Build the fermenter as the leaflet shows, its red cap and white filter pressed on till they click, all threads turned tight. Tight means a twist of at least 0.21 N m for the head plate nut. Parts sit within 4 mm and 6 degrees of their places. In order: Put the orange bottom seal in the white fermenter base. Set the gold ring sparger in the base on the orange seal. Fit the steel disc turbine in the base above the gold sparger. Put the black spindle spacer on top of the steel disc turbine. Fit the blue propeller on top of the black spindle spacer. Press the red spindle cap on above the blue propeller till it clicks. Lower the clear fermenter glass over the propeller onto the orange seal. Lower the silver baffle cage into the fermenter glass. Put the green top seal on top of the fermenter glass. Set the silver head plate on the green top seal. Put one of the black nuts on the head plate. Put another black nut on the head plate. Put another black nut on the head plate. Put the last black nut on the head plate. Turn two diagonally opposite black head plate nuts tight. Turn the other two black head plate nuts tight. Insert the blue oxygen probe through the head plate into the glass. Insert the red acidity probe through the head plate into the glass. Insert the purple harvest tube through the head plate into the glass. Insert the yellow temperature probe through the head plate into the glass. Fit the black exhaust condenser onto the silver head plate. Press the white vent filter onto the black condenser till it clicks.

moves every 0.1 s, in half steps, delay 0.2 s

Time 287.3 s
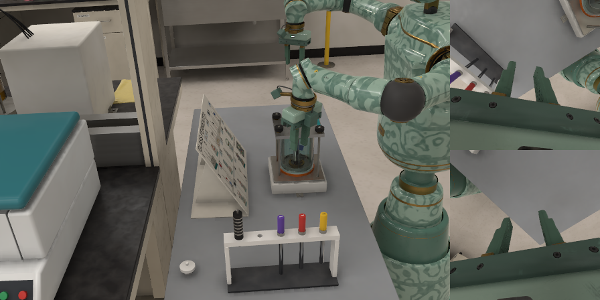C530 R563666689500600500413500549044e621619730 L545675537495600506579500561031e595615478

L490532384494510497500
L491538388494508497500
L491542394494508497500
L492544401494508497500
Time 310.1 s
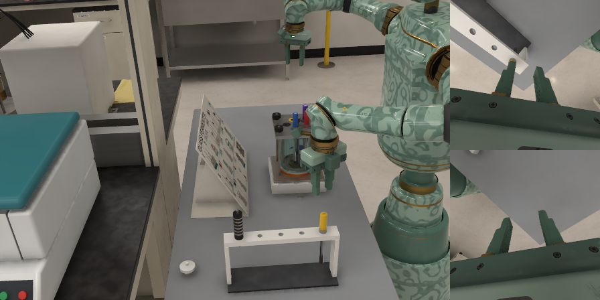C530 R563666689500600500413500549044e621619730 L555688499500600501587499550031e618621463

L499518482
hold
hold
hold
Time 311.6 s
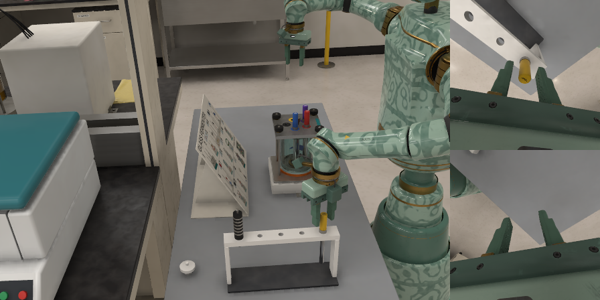C530 R563666689500600500413500549044e621619730 L555701493499600500587501550032e618625463

hold
L500494500
L500472500
L500446500e506480497
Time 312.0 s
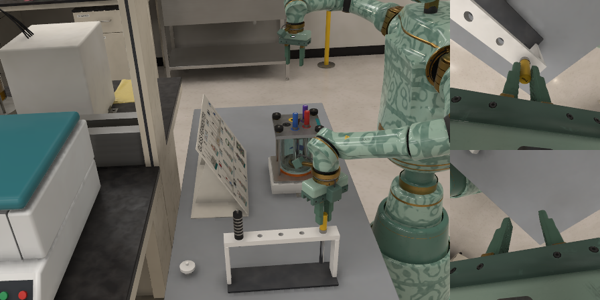C530 R563666689500600500413500549044e621619730 L555701493499600500587501550017e618625463

L500426500
L500416500
L500414500
L500412503
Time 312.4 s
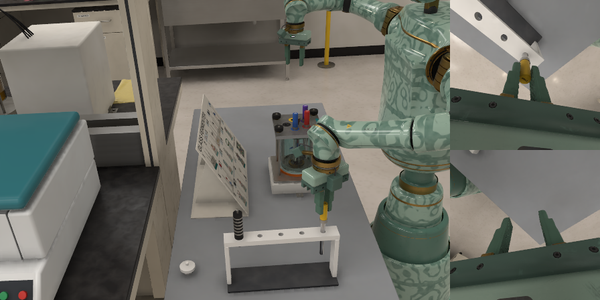C530 R563666689500600500413500549044e621619730 L555686493499600500587501550017e620621462

L499418523
L499428545
L496436578
L498448603e447456531
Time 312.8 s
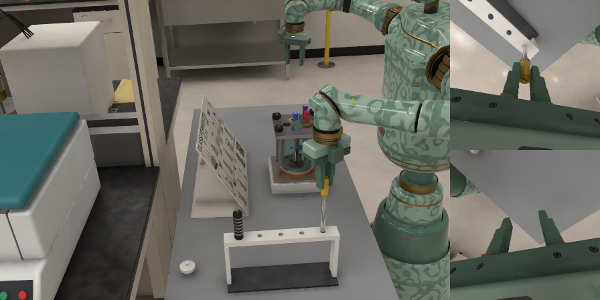C530 R563666689500600500413500549044e621619730 L555668498499600500587501550017e619616463

L498454615e439448540
L498456615
L498458617
L499462619
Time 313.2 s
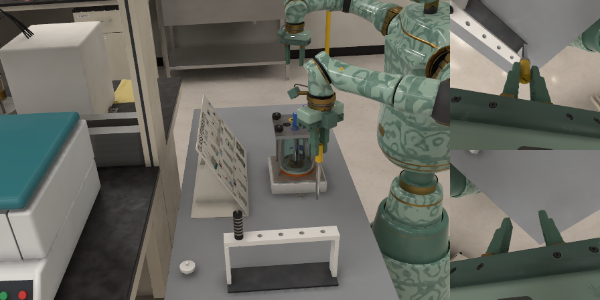C530 R563666689500600500413500550044e621619730 L554657522500600499587501550017e606606471

L498464617
L498464620
L498466620
L498468617
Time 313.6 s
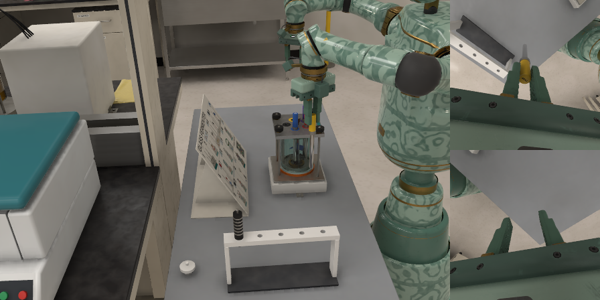C530 R563666689500600500413500549044e621619730 L554650545500600499587501550017e593595487

L498468620
L496468622
L496468622
L496468619
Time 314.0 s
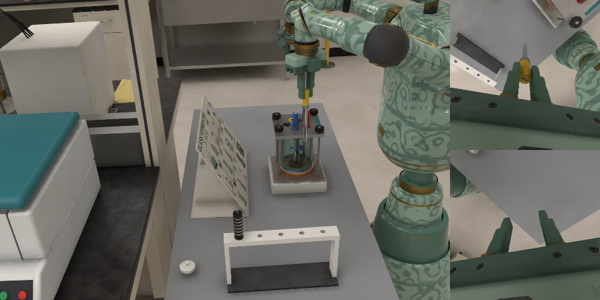C530 R563666689500600500413500549044e621619730 L553643571500600499587500550017e583587509

L496472619
L496476622
L497488623503500503500
L496506619e492528612
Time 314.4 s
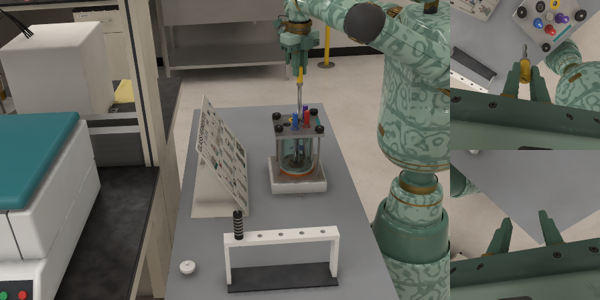C530 R563666689500600500413500549044e621619730 L553637598500600499587500550017e580583535

L498540595e486548584
L498566565e485550558
L498564532e488538528
L498550510
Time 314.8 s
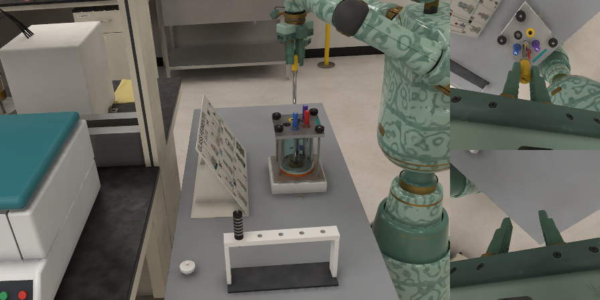C530 R563666689500600500413500549044e621619730 L553642621500600499587501550017e578591554

L499526499
L500508497
hold
hold
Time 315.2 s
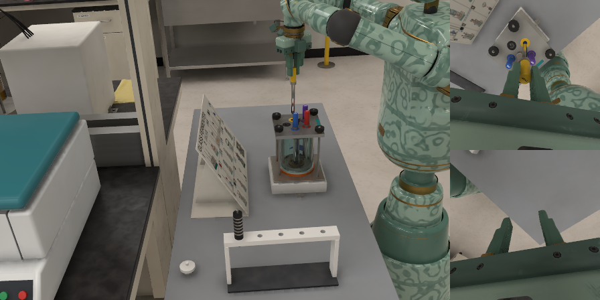C530 R563666689500600500413500549044e621619730 L552651624499600500587501550017e577594555

hold
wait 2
L500512500
L500522500503500500500
L501518499
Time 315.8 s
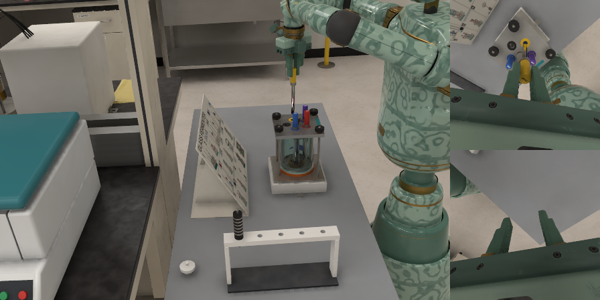C530 R563666689500600500413500549044e621619730 L552652624499600500587501550017e576595555

L500510497
L501506499
L501508501
L500510500
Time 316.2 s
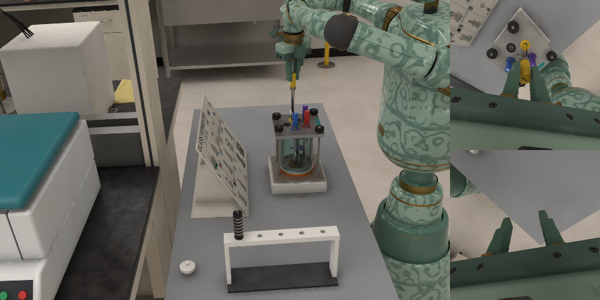C530 R563666689500600500413500549044e621619730 L552656623499600501587500550017e575597554

L501512499
L501508499
hold
hold
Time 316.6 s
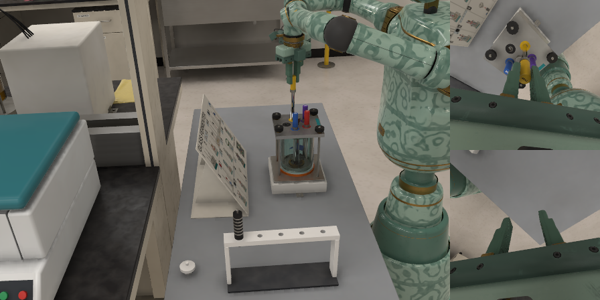C530 R563666689500600500413500549044e621619730 L552658623499600501587500550017e575598554

L501516499
L501536499
L500550500
L501560501
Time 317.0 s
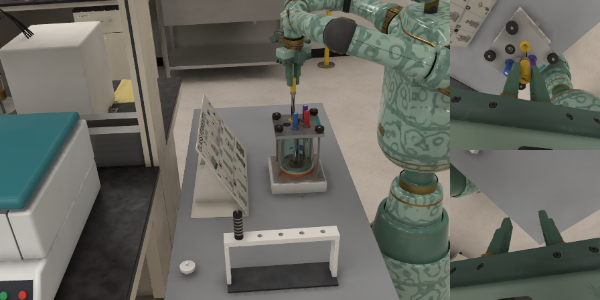C530 R563666689500600500413500549044e621619730 L552663623499600501587500550017e574600554

L503562500
L503558500
L501550499
L501542499
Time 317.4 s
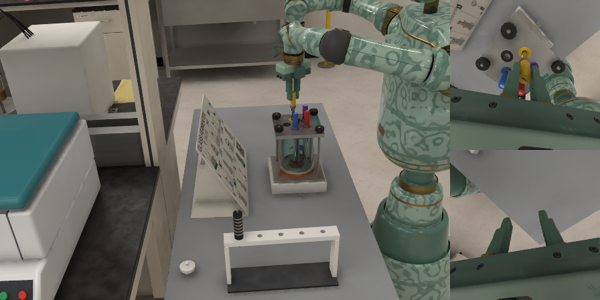C530 R563666689500600500413500549044e621619730 L552676624499600501587500550017e572608554

L501532499
L501522499
L501510499
hold
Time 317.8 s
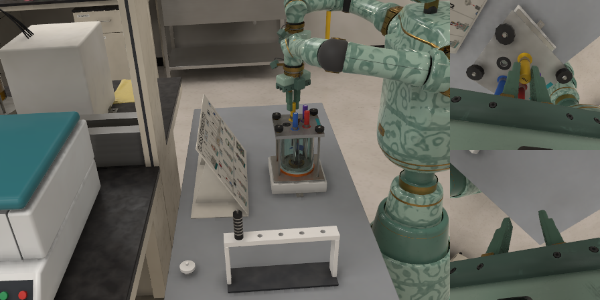C530 R563666689500600500413500549044e621619730 L552683623499600501587500550017e571613554

hold
L501498499499500499514
hold
L501498499500500500500
hold
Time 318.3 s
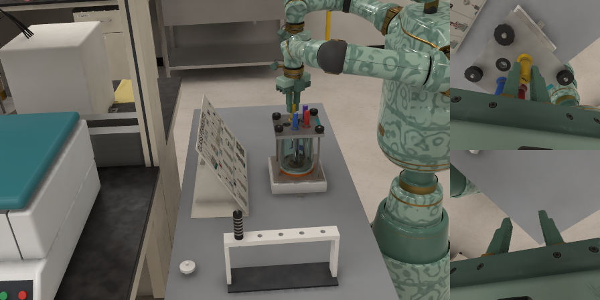C530 R563666689500600500413500549044e621619730 L552684623500600501587500550031e571613554

L500488500
L500466500
L496444487500498500500
L488428464501494501500
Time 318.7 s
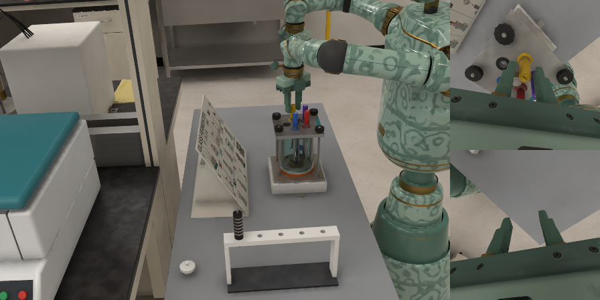C530 R562666689500600500413500549044e621619730 L552680623499600501587500550031e571611554

L475436436504488502500e502448432
L465460407506482503500e500464407
L460484393507480504500
L457498390507480504500
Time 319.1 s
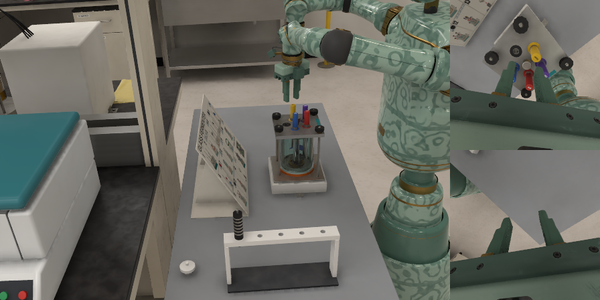C530 R563666689500600500413500549044e621619730 L548668613498600503583500556031e572602540

L457506390504478504500
L458512388504478504500
L457514387505480506500
L458516388505480506500
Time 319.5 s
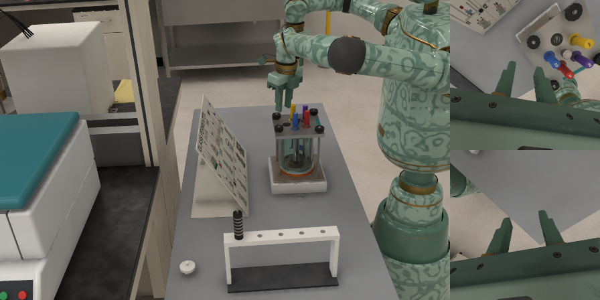C530 R563666689500600500413500550044e621619730 L537669585492599508571500570031e574603517

L457514390504478504500
L457514390503478506500
L457514390503480509500
L457514390504480507500e533516442
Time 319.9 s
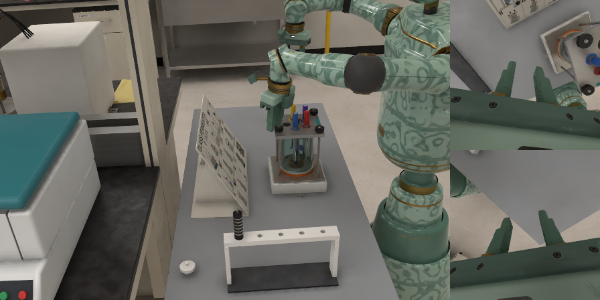C530 R563666689500600500413500549044e621619730 L527672560486599510559500581031e580608499

L457512390504478507500
L457514387503478509500
L457514387503478509500
L455514388503478509500
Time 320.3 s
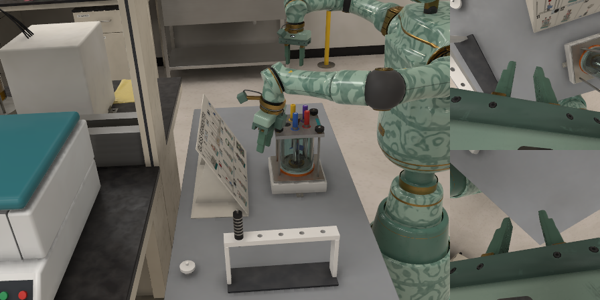C530 R563666689500600500413500549044e621619730 L518675539480597511547500588031e587613487

L457514390501480507500
L457512390501480507500
L460514393501480507500
L459516398503480509500e501512499
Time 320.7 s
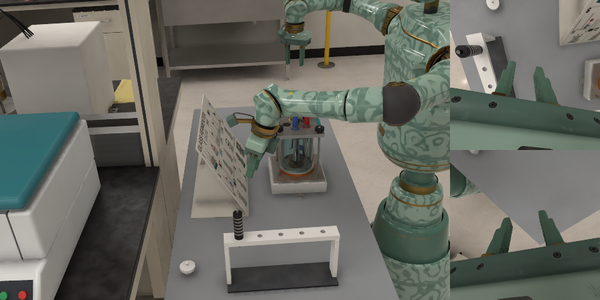C530 R563666689500600500413500549044e621619730 L508678513473596509532500595031e590618482

L466518417501484507500e494512505
L478516444500490506500
L488512473498494504500
L495504491
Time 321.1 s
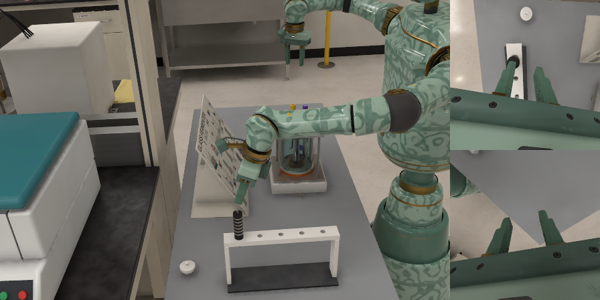C530 R563666689500600500413500549044e621619730 L500682493468594507519499598031e590622482

hold
hold
hold
hold
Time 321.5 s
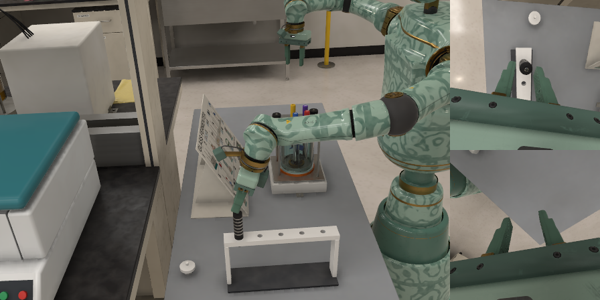C530 R563666689500600500413500549044e621619730 L499683491466594506518500598031e590622482

hold
L500498503
hold
hold
hold
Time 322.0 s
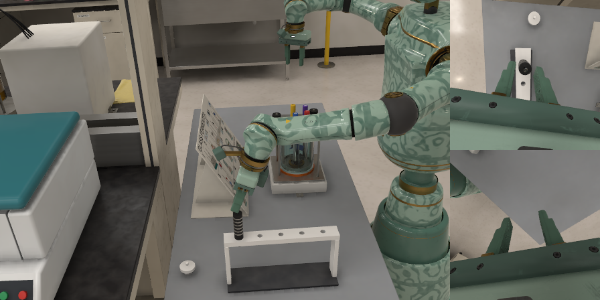C530 R563666689500600500413500549044e621619730 L499683491466594506518500598031e589622482

L501514501500500500513
L501532504501498499500
L503542503
L501542501
L503534500
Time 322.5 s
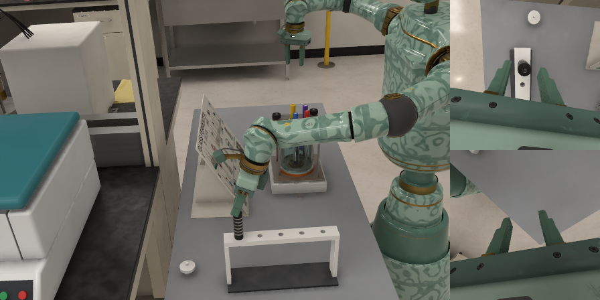C530 R563666689500600500413500549044e621619730 L499688492467594506517500599044e589625483

L503526500
L501514499
hold
hold
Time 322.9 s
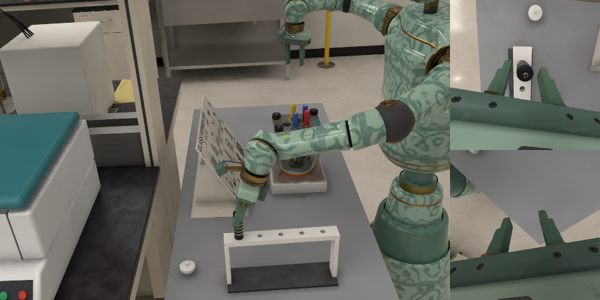C530 R563666689500600500413500549044e621619730 L499695492467594506517499599044e588628484

hold
L501498501500500500460
L500498500500500500460
L501500499499500501462
hold
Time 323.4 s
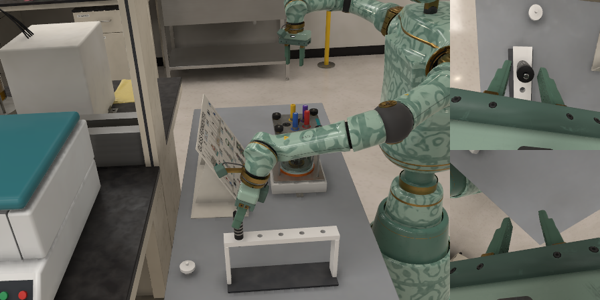C530 R563666689500600500413500549044e621619730 L499695492467594506517500599023e588628484

L501488499
L500466500
L503446509500502500500
L509438524500508500500
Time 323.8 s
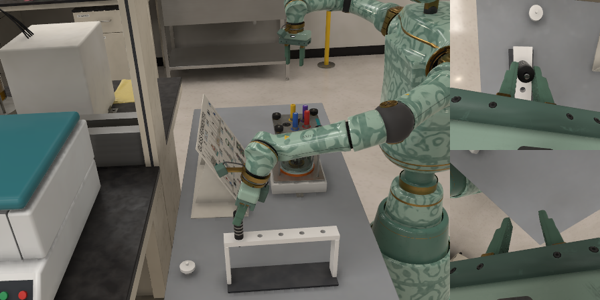C530 R562666689500600500413500549044e621619730 L499693492466594506517500599023e589626483

L520440553503516500500e513466488
L531456583501524499500e510468490
L538468602500528500500
L540472613500530500500
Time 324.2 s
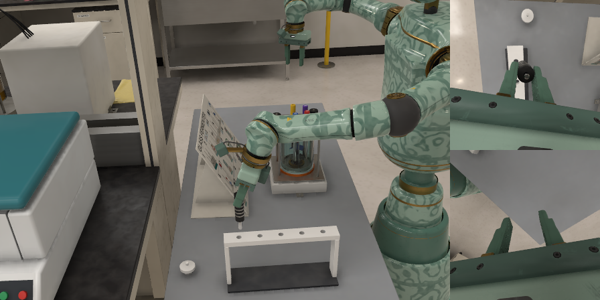C530 R563666689500600500413500549044e621619730 L503680503467594510528500596023e591619481

L542474612501532499500
L542476612501532499500
L540476610501532499500
L542476612501532499500e481480523
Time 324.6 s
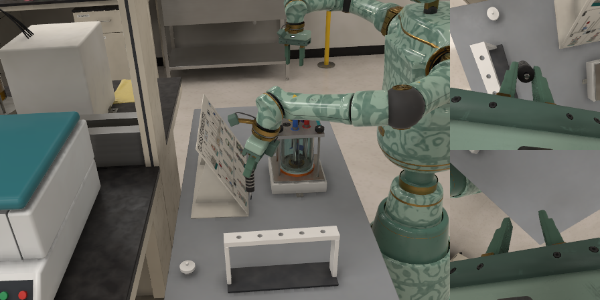C530 R563666689500600500413500549044e621619730 L511675524470594516547500588023e591616481

L542476612503530500500e478476529
L542474612501532501500
L542476609500532500500
L543476610501532499500
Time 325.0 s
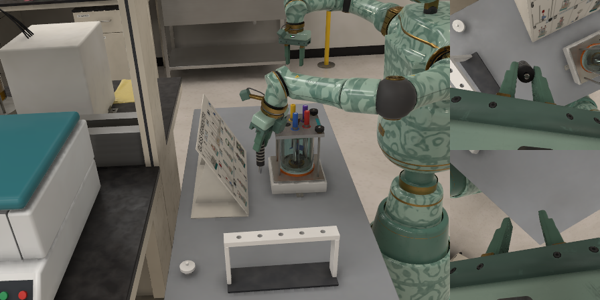C530 R563666689500600500413500549044e621619730 L521669552475594524569500572023e586612487

L542474612501532499500
L542474609500532500500
L542476609501530501500
L543478608503530500500
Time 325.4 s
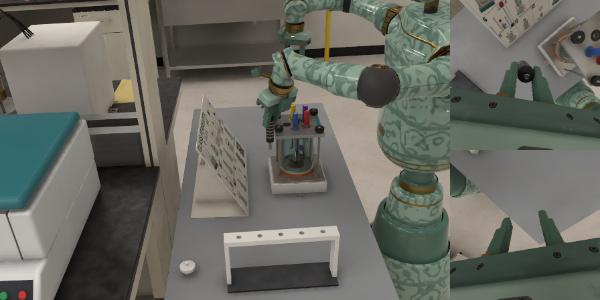C530 R562666689500600500413500549044e621619730 L530665573481594528583500556023e579609499

L543480608501532499500
L542484609500532500500
L539496603501528501500e479494580
L538510593501526501500
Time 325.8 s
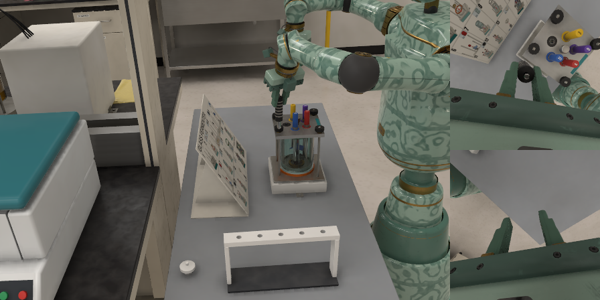C530 R563666689500600500413500549044e621619730 L539661597489594532594499534023e573607515

L529524569500520500500
L513534532500510500500
L504528507
L500512497
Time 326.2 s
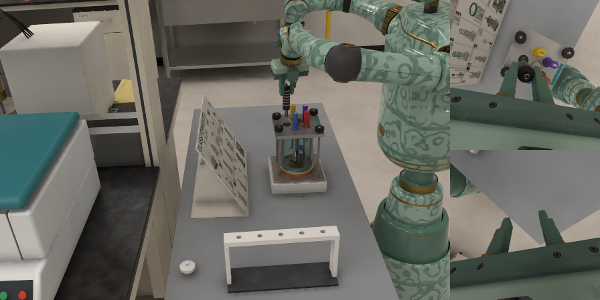C530 R563666689500600500413500549044e621619730 L546666616495594533599500517023e570610528

hold
hold
hold
hold
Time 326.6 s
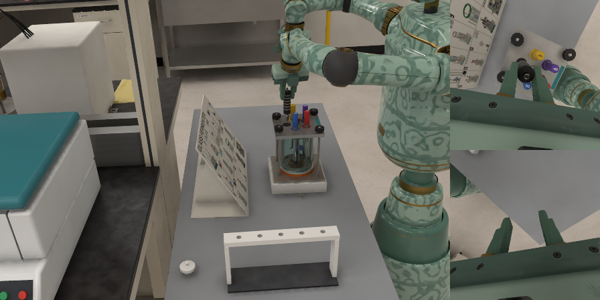C530 R563666689500600500413500549044e621619730 L546667615494594533599500517023e570611528

hold
hold
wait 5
L501508499503500500500
L500516500
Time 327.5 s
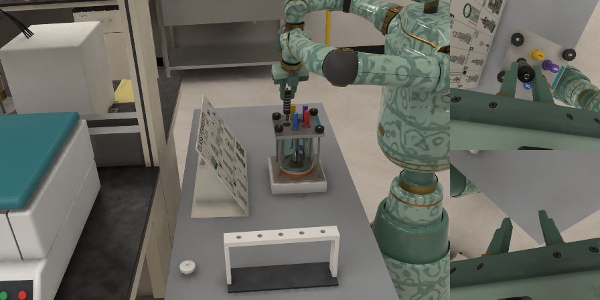C530 R563666689500600500413500549044e621619730 L546667615494594533599500517023e570611527

L500514500
L500506500
L501506499
L501508499
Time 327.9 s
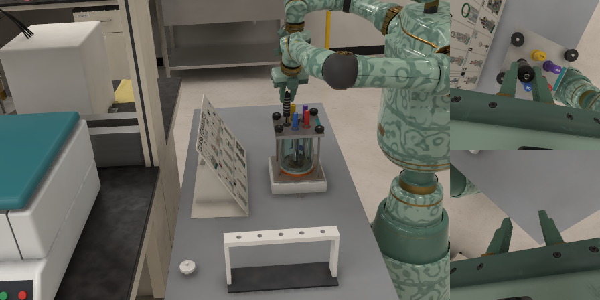C530 R562666689500600500413500549044e621619730 L546670615494594534599500517023e570613527

L501510499
L503510500
L503506500
hold
